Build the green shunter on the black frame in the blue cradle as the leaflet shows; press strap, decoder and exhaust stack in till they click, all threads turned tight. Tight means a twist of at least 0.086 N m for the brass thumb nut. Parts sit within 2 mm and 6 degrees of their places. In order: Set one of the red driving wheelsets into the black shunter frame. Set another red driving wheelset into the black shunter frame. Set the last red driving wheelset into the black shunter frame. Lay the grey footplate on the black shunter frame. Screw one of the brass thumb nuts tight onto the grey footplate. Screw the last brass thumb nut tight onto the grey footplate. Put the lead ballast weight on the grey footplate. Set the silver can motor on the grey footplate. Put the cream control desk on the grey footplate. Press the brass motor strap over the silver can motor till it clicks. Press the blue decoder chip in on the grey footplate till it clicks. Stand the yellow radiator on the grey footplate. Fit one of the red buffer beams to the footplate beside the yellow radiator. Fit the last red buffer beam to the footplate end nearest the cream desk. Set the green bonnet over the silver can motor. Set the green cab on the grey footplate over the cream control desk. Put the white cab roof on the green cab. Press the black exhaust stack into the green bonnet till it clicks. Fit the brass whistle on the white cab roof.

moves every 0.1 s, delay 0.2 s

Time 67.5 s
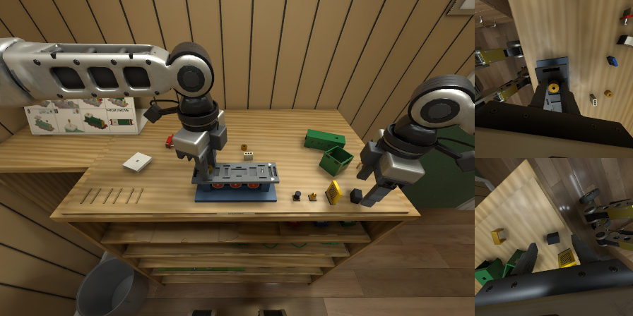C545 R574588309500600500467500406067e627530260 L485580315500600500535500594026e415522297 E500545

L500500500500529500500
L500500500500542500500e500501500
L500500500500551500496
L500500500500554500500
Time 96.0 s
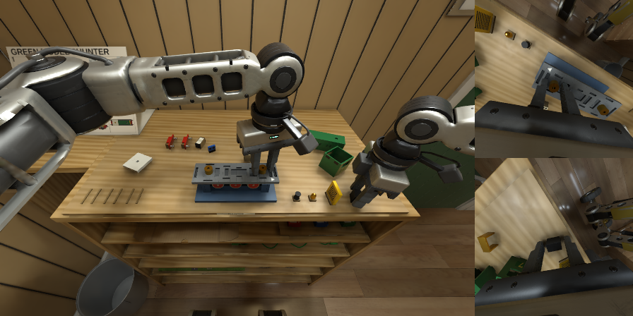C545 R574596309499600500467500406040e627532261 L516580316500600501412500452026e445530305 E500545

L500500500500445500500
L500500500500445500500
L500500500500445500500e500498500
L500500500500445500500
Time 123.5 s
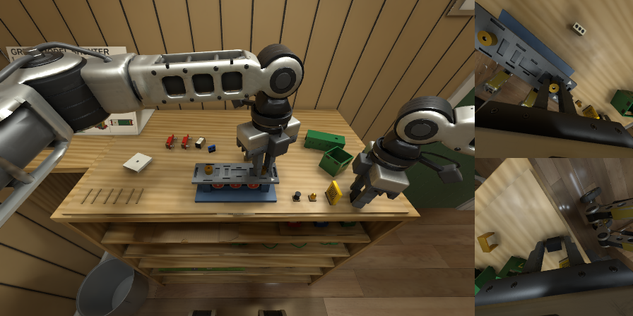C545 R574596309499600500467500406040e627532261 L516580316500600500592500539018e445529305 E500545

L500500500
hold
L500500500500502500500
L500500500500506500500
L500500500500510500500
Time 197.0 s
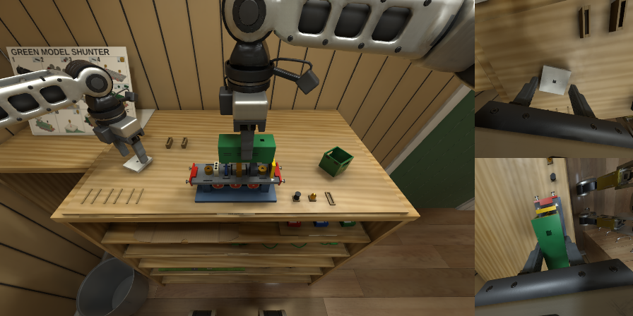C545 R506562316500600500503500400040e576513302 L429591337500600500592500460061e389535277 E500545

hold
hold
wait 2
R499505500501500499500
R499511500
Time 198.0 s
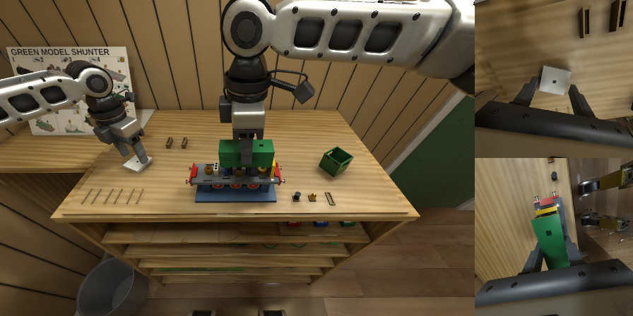C545 R506569316501600501502501400040e576516302 L429591337500600500592500460061e389536277 E500545

R500515500e500504501
R500510500
R500507500
R500506500
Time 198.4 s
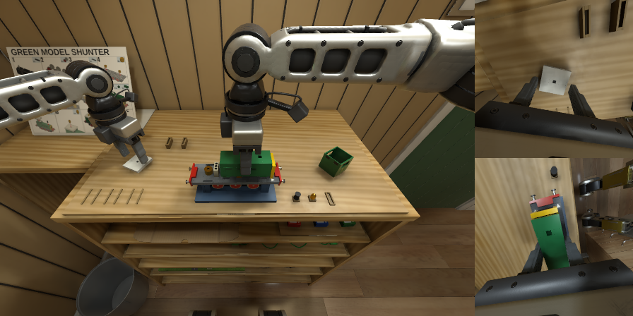C545 R506575316501600501502501400040e576519303 L429591337500600500592500460061e389536277 E500545

hold
hold
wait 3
R500501500500500500526
hold
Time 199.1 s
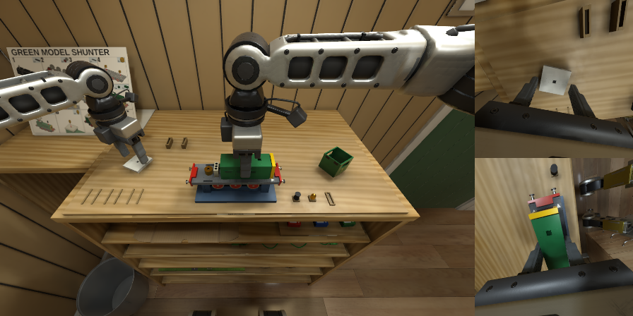C545 R506577316501600501502501400040e576520303 L429592337500600500592500460061e389536277 E500545

hold
hold
R500495500
R500487500
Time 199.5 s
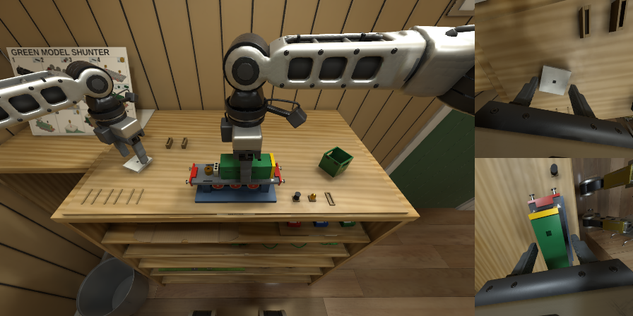C545 R506577316501600501502501400066e576520303 L429592337500600500592500460061e389536277 E500545

R501481500
R503478501
R514481504500498500500
R530488509500495500500
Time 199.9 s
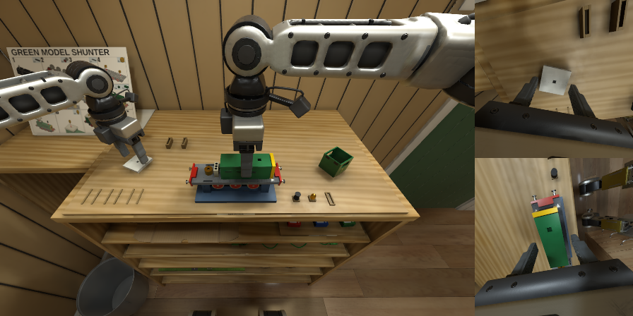C545 R506570316501600501502501400066e577517302 L429592337500600500592500460061e389536277 E500545

R546498513499491500500
R557507515499486500500e545507481
R561514516500483500500
R562517517500482500500
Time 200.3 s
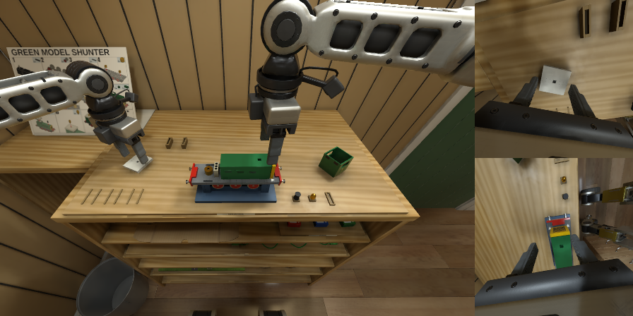C545 R524568321501600500516500401066e592518297 L429592337500600500592500460061e389536277 E500545

R562519517499481500500
R561519518500482500500
R558517516500484500500
R552515514500487500500e520505479
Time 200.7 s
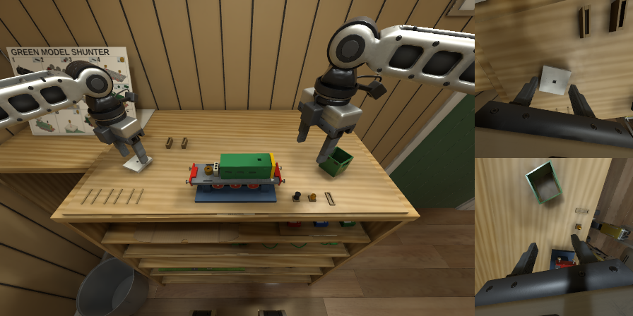C545 R551576330500600500542500409066e609525286 L429591337500600500592500460061e389536277 E500545

R539511511500492499500e512503487
R523506507500496499500e507502492
R511503503e504501495
R505501501
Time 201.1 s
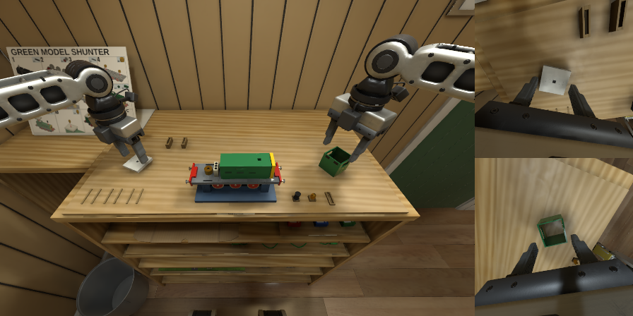C545 R569581334500600500553500415066e615528279 L429592337500600500592500460061e389536277 E500545

hold
hold
hold
hold
R498505501
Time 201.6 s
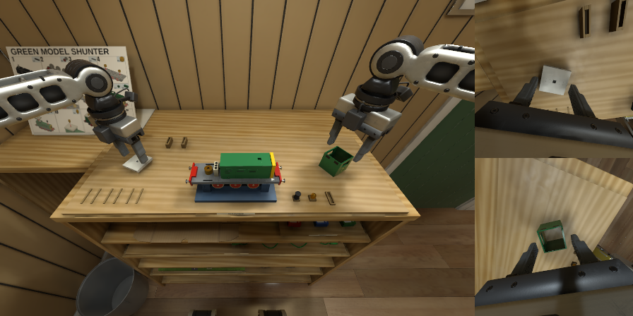C545 R570581335500600500553500415066e616527279 L429591337500600500592500460061e389535277 E500545

R498511502
R499519502
R499524501501500501500
R500521500
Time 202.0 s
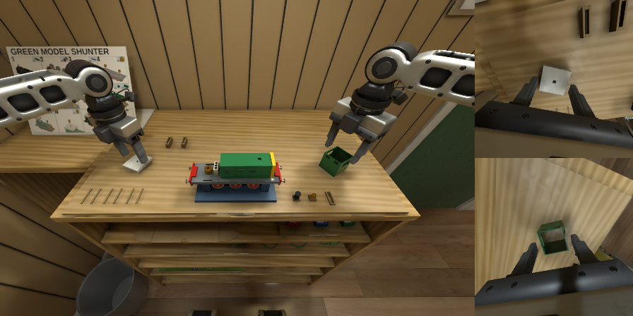C545 R570585335500600500553500415066e615529280 L429591337500600500592500460061e389535277 E500545

R500514499500500500500
R500507500
hold
hold
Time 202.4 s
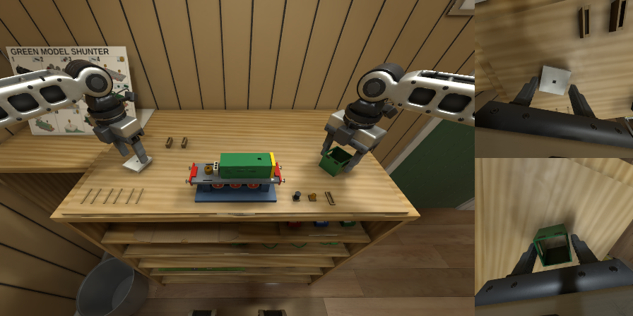C545 R569592335500600500553500415066e615532280 L429591337500600500592500460061e389535277 E500545

hold
R500500500500500500482
hold
hold
hold
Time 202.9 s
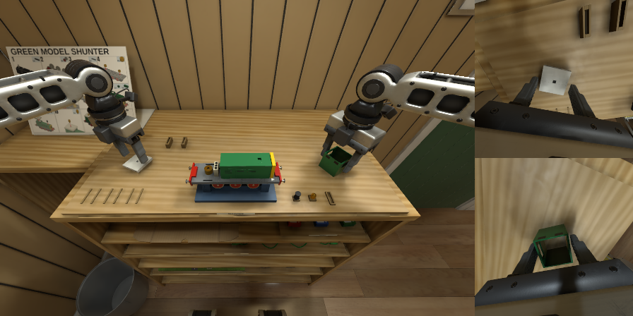C545 R569592335500600500553500415051e615532280 L429591337500600500592500460061e389535277 E500545

R499497500
R498493499
R491486498
R480480496500502500500
R467473493500505500500
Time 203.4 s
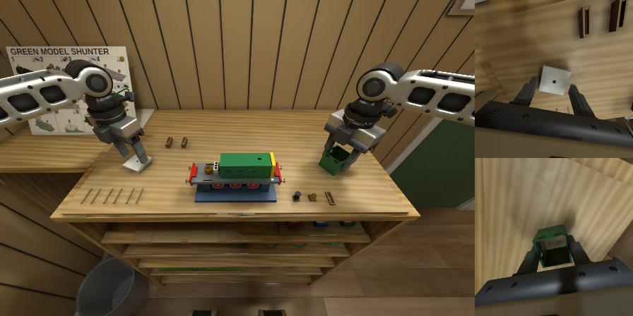C545 R569590335500600500553500415052e615531280 L429591337500600500592500460061e389535277 E500545

R456467491500507500500e483484517
R451464490500509500500e478481520
R449464489500511500500e473478521
R448466488500512500500
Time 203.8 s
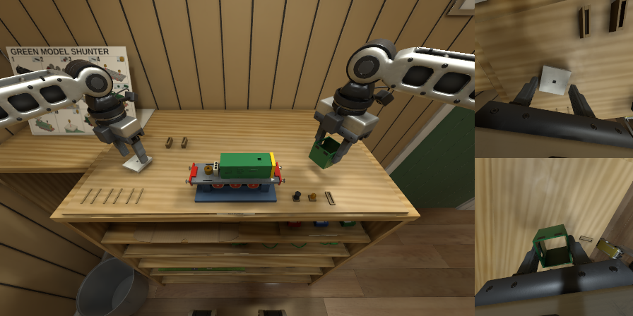C545 R553578332500600501546501411052e608525287 L429591337500600500592500460061e389536277 E500545

R446467488499512500500
R445470488499512500500
R444474488500513500500
R442479488500513501500e455481514
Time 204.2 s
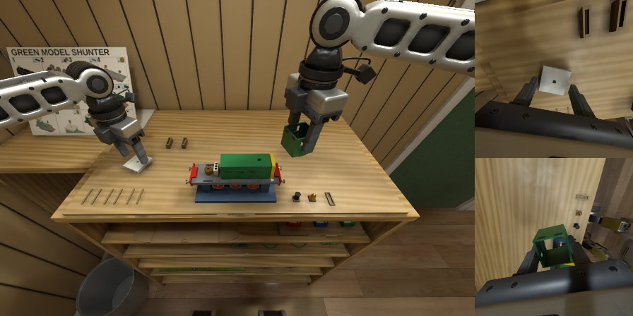C545 R530563326500600500530500405052e592516296 L429592337500600500592500460061e389536277 E500545

R440484487500512501500e451482511
R440494487500510500500e449490510
R443506487500509500500e451497508
R453514490501507501500e460502505
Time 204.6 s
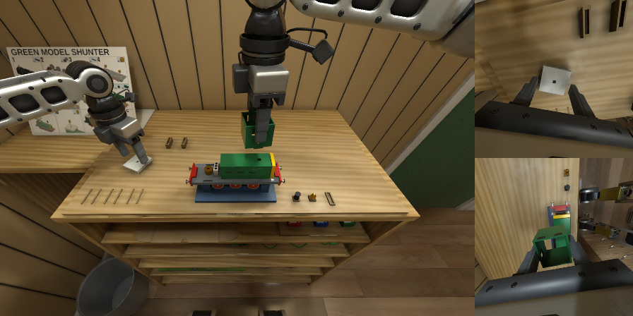C545 R504555320500600500512500401052e570509302 L429591337500600500592500460061e389535277 E500545

R468517493501504501500e473505503
R482515496500502501500
R491509498
R496504500
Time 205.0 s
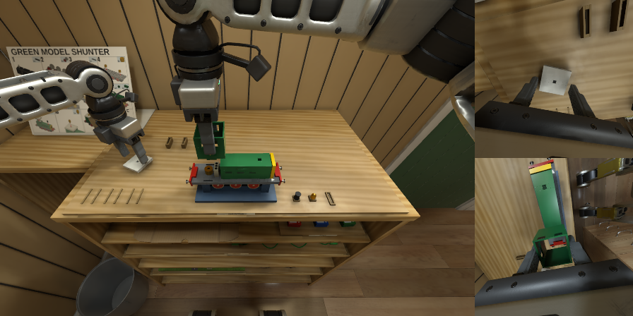C545 R486561316500600500503500400052e557511303 L429591337500600500592500460061e389536277 E500545

hold
hold
R501500500
hold
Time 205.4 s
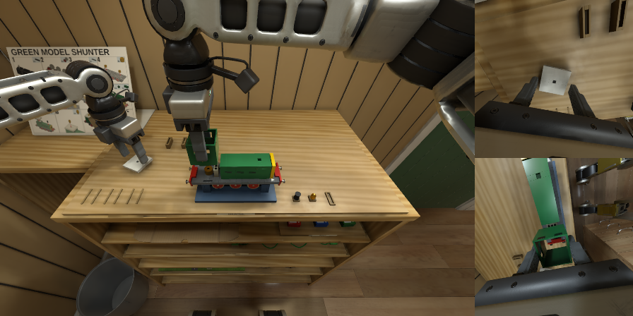C545 R485562315500600500503500400052e556511303 L429591337500600500592500460061e389536277 E500545

hold
L500500500500500500509
hold
R500501500 L500501500
R500507500 L501506500
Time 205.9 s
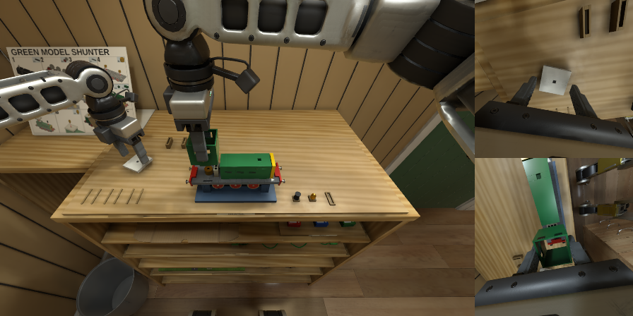C545 R485562315500600500503500400052e556511303 L429591337500600500592500460070e389536277 E500545

R501514500500501499500 L501511500501500500500
R501519500 L501513500
R500520499 L500513500
R500519499 L500508500
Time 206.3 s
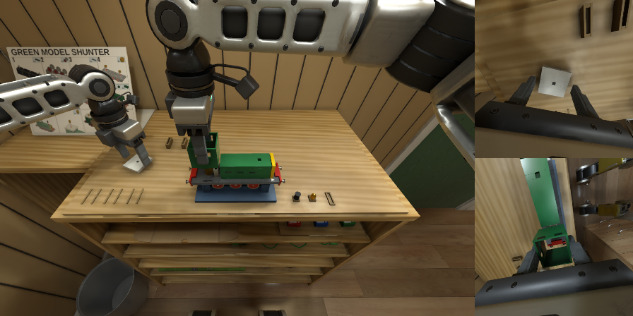C545 R485567316501600500502500400052e556514304 L429595337500600501592500460070e389537277 E500545

R500516500 L500502500
R500511500
R500508500
hold
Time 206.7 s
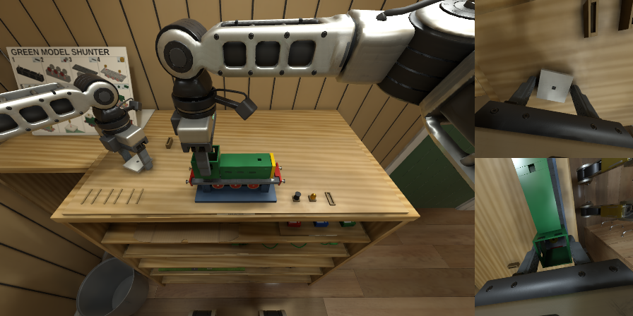C545 R485575315501600500502500400052e556518305 L429597337500600501592500460070e389538277 E500545

hold
hold
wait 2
R500501500500500500510 L500500500500500500481
hold
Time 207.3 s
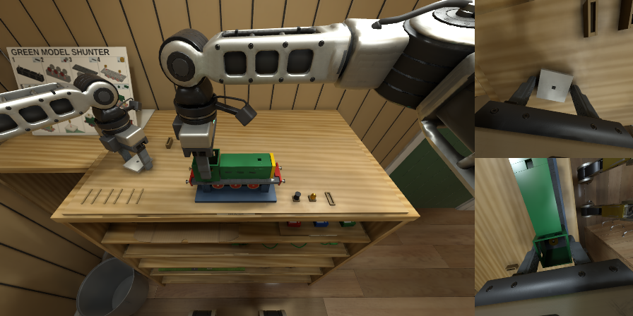C545 R485576315500600500502500400052e556518305 L429597337500600501592500460070e389538277 E500545

hold
hold
R500495500 L500500500500500500495
R500488500e499491498
R500480500e499487497
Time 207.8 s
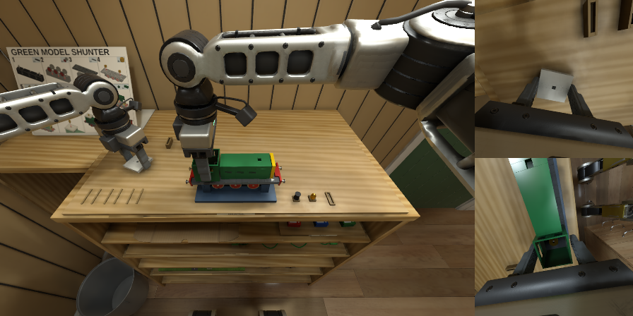C545 R485576315500600500502500400062e556518305 L429597337500600501592500460055e389538277 E500545

R500474500e499487497
R508475499e508488497 L500497500
R523482497e522491497 L502493499
R537489495500489500500e537495496 L509485497500503500500
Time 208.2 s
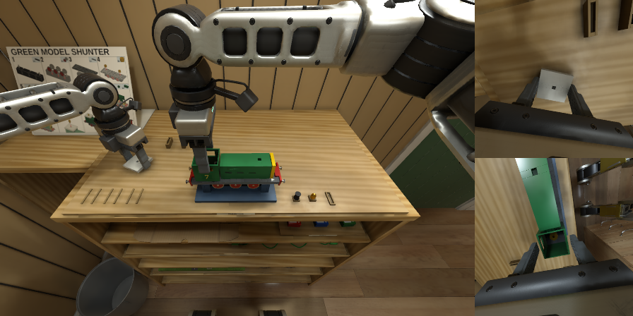C545 R485567315500600500502500400062e557513304 L429597337500600501592500460055e389538277 E500545

R546494494499471500500 L519477493500508500500
R548497493499458500500 L531470488499516500500
R545500494500453500500 L540464485499525500500
R541503495500451500500e539509489 L546461482500531500500
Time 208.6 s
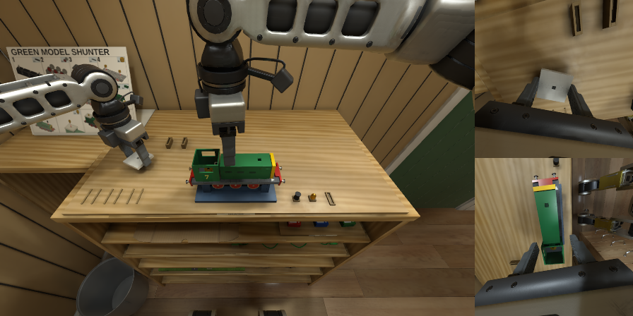C545 R502562313500600500530500405062e576513302 L435590335500600501588500452055e390535279 E500545

R539505495500451499500e536510488 L548461480500535500500
R540508494500451499500e536515486 L550463479500537500500
R542512494499450500500e538517482 L552467480499537500500
R540519495499458500500 L553474479499534500500
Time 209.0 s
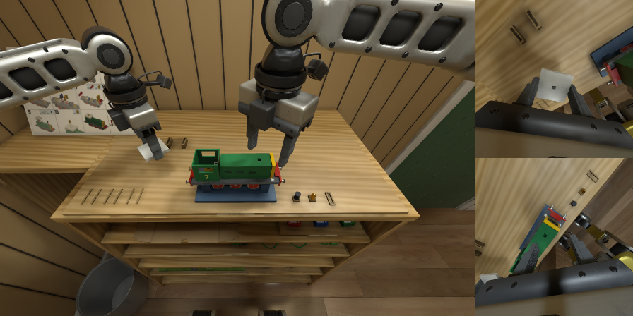C545 R520564311500600501586500449062e593519297 L455573327500600501555501417055e398528286 E500545

R535527495500473500500 L553483479500529500500
R525528496500486499500 L545493482500521500500e531492517
R512520498 L532502487500513499500
R502511500500499500500 L518506493500506499500
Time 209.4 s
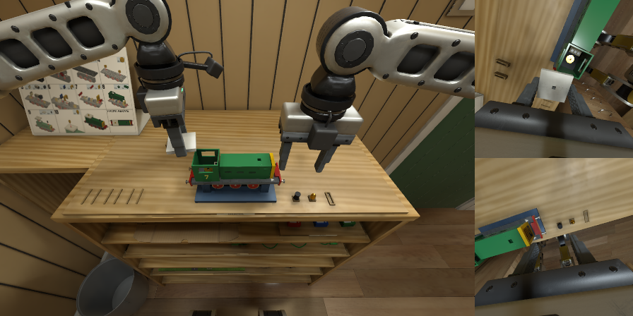C545 R537573309500600500600500499062e606527289 L478563318499600500510500401055e413523296 E500545

L508505497
L504502499
hold
R500500500
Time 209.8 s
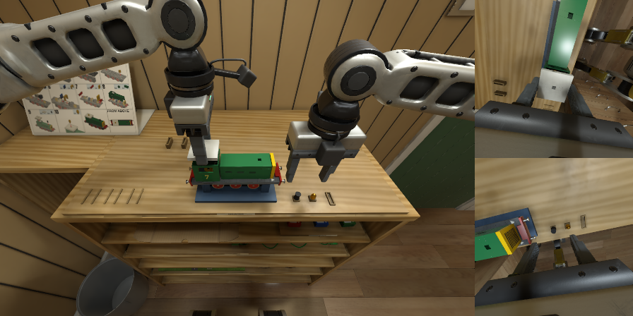C545 R538577309500600500600500502062e607528288 L485565315500600500502500400055e416524298 E500545

hold
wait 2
R500500500500500500465
hold
hold
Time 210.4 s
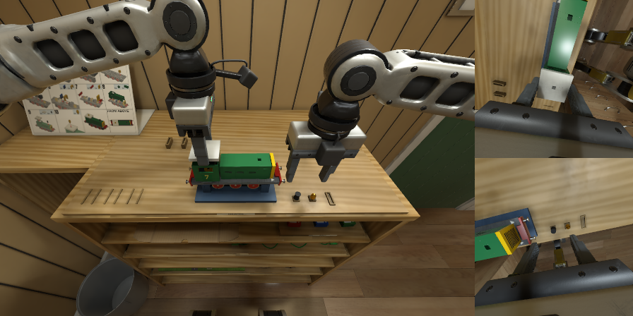C545 R538577309500600500600500502053e607528288 L485565315500600500502500400055e416524298 E500545

hold
R500503501 L500502500
R500508501 L499505500
R500515501 L499507500
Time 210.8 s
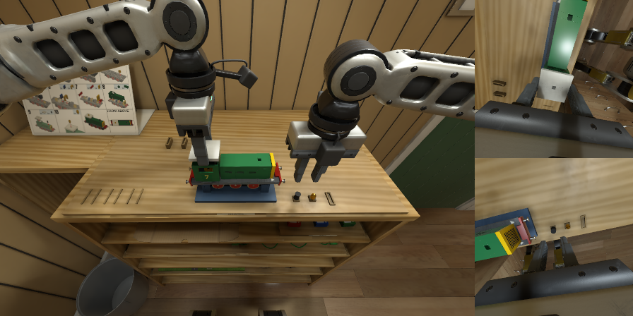C545 R538578309500600500600500502027e607528288 L485565315500600500502500400055e416524298 E500545

R499524500 L500506500
R499529501500501500500 L500505500
R500530500 L500505500
R500526500 L500504500
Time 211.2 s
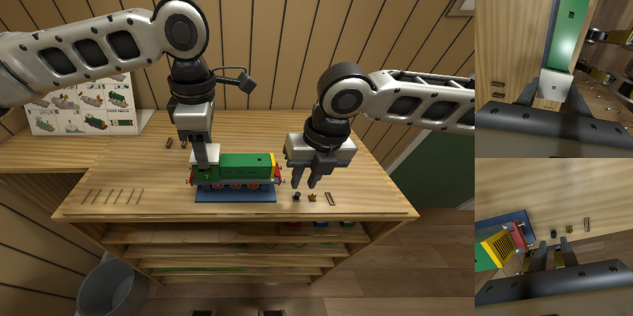C545 R538587309500600500600500501027e607533288 L485568315500600500502500400055e416525298 E500545

R500519500
R500510500
R500504500
hold
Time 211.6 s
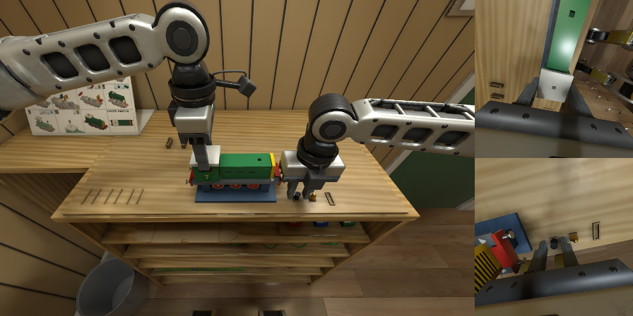C545 R538596309500600500600500501027e607537288 L485568315500600500502500400055e416526298 E500545

hold
hold
R500500500500500500473 L500501500500500500510
hold
hold
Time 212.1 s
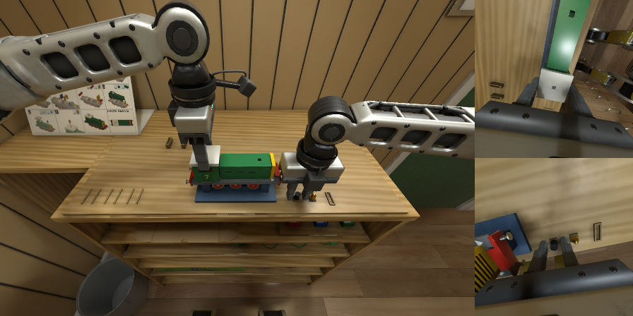C545 R538596309500600500600500501027e607537288 L485568315500600500502500400056e416526298 E500545

hold
R500495500 L500496500
R500487500 L500490500
R498475501e499485502 L497487501
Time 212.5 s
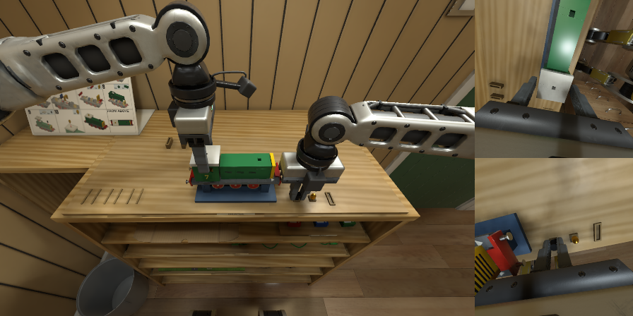C545 R538596309500600500600500501013e607537288 L485569315500600500502500400065e416526298 E500545

R494461502 L490488502
R486451504 L478494504
R475447507500499500500 L464502507
R464453511 L452511510
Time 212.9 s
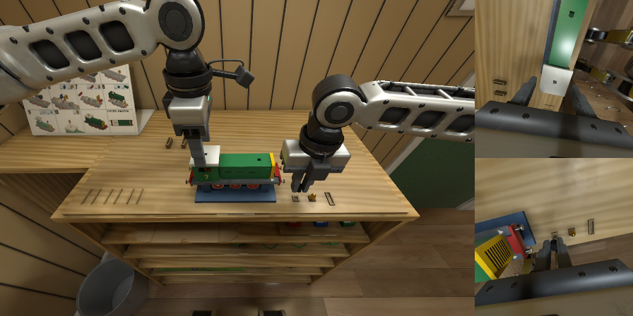C545 R536583310500600500600500501013e604529290 L482564316500600500502500400065e412524296 E500545

R456466513e457478523 L445516511e460510473
R459482512500499500500e460485519 L443519510e462510470
R471498508e472495512 L443520510e466511470
R484506505 L447520510e472510471
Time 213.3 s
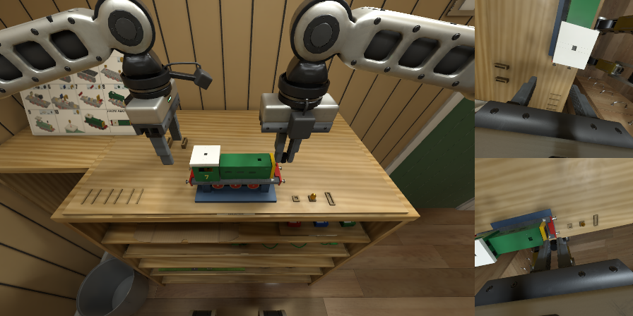C545 R520565314500600500600500502013e588520299 L461569320500600500502500400065e396529284 E500545

R493505503 L451518510e478509475
R497502501 L461513508500500501500e486505481
L474508505
L486504503
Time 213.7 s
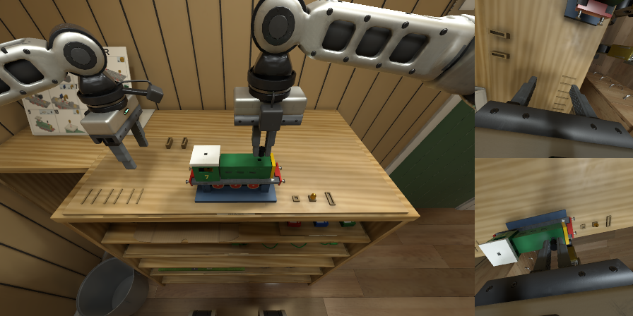C545 R513566316500600500600500503013e583521301 L438577324501600500502500400065e386533273 E500545

hold
hold
hold
L500500500
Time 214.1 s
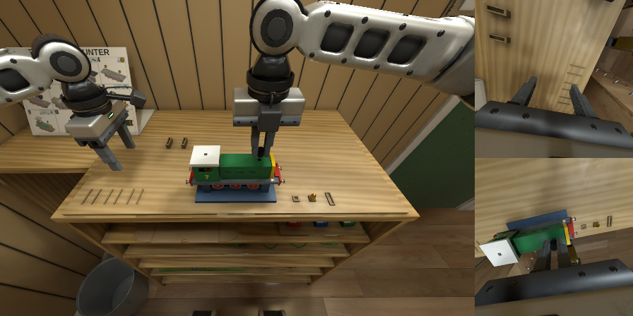C545 R513566316500600500600500503013e583521301 L433579325500600500502500400065e385533271 E500545

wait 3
R500504501
R500506501500501499500
R500507500
R499506500
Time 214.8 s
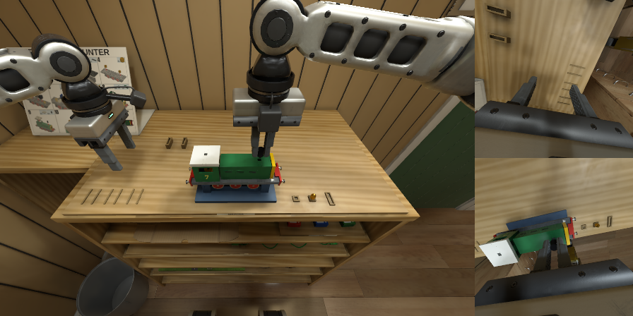C545 R513567316500600500600500503013e583521301 L433579325500600500502500400065e385533271 E500545

R500505500
R500504500
hold
hold
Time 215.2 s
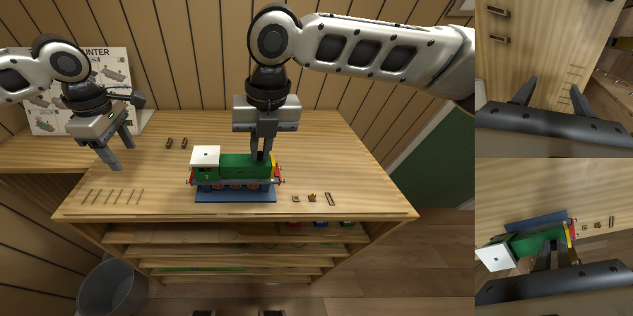C545 R513570316501600500600499502013e583522301 L433579325500600500502500400065e385533271 E500545

R500502500
hold
hold
R500504500
R500506500
R500508500
R500510500
R500512500
R500514500
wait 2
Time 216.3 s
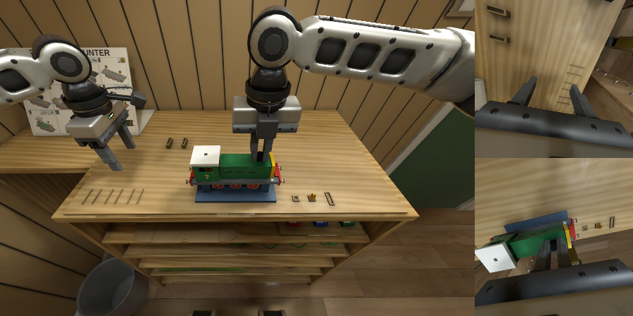C545 R513570317500600501600500502013e583523302 L433579325500600500502500400065e385533272 E500545

R500511500
R500508500
R500505500
R500502500
hold
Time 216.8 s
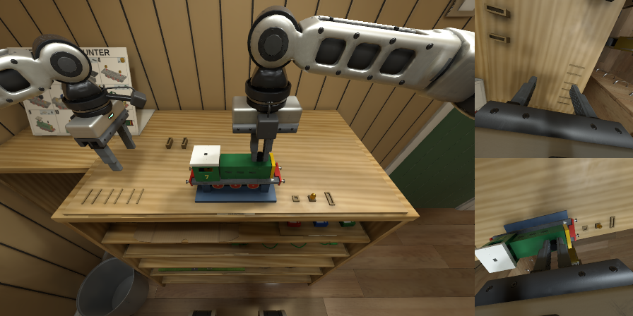C545 R513570317500600500600500502013e583523302 L433579325500600500502500400065e385533272 E500545

R500501500
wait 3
R500501500500500500513
hold
hold
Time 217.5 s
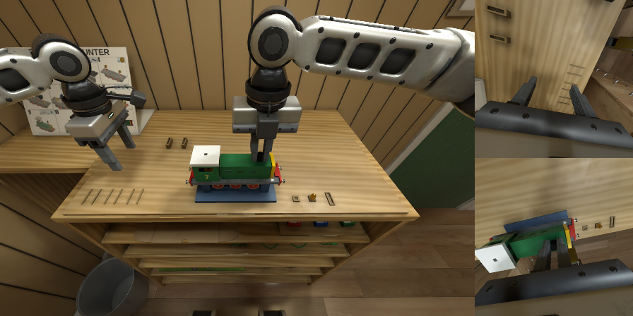C545 R513570316500600500600500502026e583523301 L433578325500600500502500400065e385533271 E500545

hold
R500496500
R500490500
R502483500
R505478499
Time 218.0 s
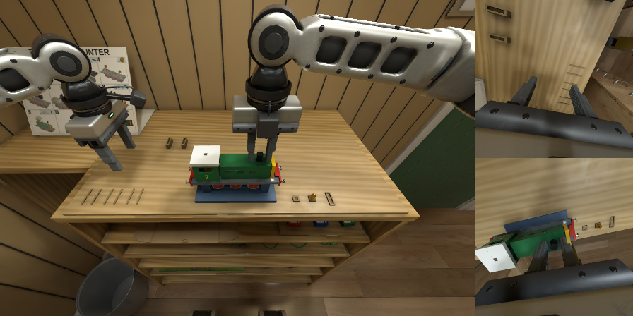C545 R513568316500600500600500502026e583522301 L433579325500600500502500400065e385533271 E500545

R514485497
R527501494
R538518492e538510483
R544531491e542515478
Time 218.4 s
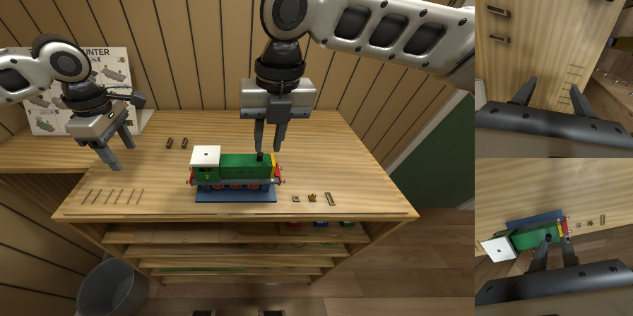C545 R520563315500600500600500502026e589521299 L433579325500600500502500400065e385533271 E500545

R544538490
R542541490
R537538491
R530532493
